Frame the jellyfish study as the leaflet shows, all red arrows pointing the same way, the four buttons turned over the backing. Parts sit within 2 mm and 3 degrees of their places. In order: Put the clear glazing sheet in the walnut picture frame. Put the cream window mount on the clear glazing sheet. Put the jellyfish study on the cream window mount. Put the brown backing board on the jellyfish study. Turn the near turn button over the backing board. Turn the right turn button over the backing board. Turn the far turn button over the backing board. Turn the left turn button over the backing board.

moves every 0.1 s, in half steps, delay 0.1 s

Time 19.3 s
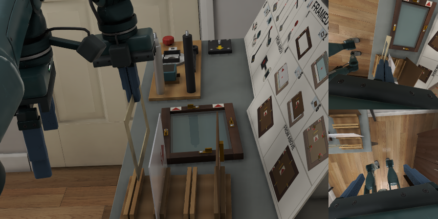C528 R451594404499600501511501401110e453550330 L475615482509600500599491491001e421547535

L516500601499500488500
L527504593499498479500
L540506579498496472500
L549510555498496468500
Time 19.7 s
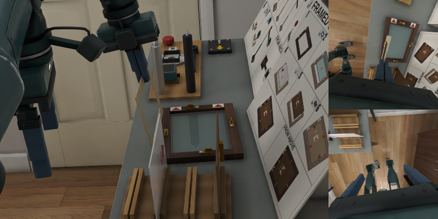C528 R451594404500600501511501401110e453550330 L479616502521598498597479492001e408550544

L555514533497494465500
L559516521497494465500
L558518519497494465500e494512504
L556522518496494467500
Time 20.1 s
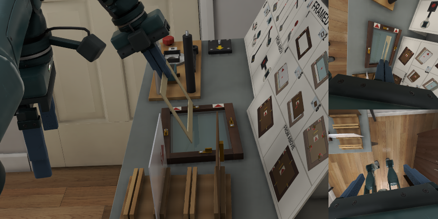C528 R451594404500600501511501401110e453550330 L491619510544590497590456496001e403554547

L549528514495494469500
L537534511497496474500
L523534507498496481500
L513522502498498490500
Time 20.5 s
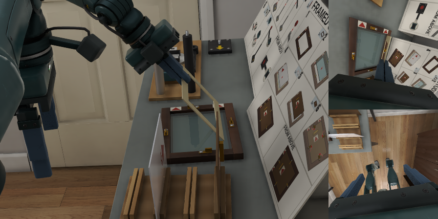C528 R451594404500600500511501401110e453550330 L500625513562579497579438500001e403558547

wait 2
L500500500
hold
L503506499
L503510499
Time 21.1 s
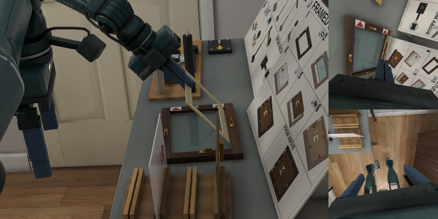C528 R451594404500600500511501401110e453550330 L501627513564577497577436502001e403560547

L503512499
L502512501
L501510503
L500504504
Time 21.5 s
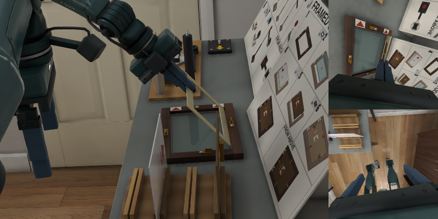C528 R451594404500600500511501401110e453550330 L502629513564577497577436501001e404561547

L500500504
L500500504501500498500
L501504498505500498500
L502508496507500499500
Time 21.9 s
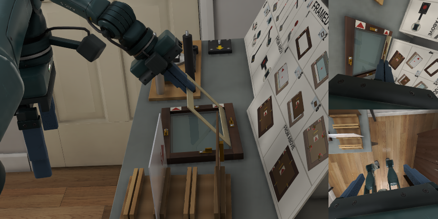C528 R451594404500600500511501401110e453550330 L502630514564577497577436501001e404561547

L504508495
L506504496502500501524
hold
L503502499
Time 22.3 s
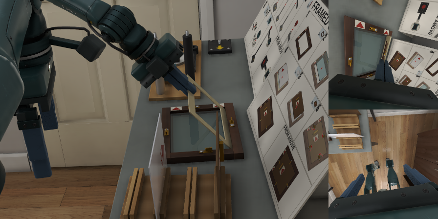C528 R451594404500600500511501401110e453550330 L502631513564577500577436499001e405562546

hold
hold
hold
hold
L491498500
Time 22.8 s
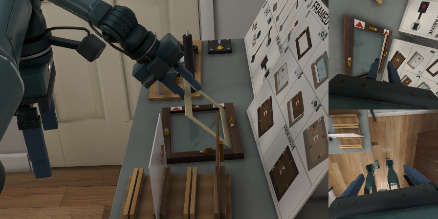C528 R451594404500600500511501401110e453550330 L503631513564577500577436499025e406562546

L482500500501500503500
L473516500500498509500e494494504
L469536501500498513500e500498500
L469550501499500515500e500506500
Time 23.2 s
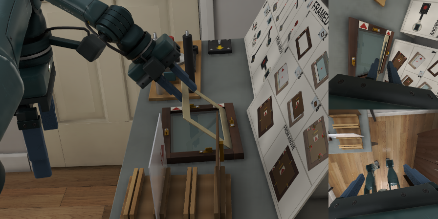C528 R451594404500600500511501401110e453550330 L499632513562579500579438499025e404561547

L471558501499502515500e506510496
L478556500499500515500
L485548499500500513500
L489528499
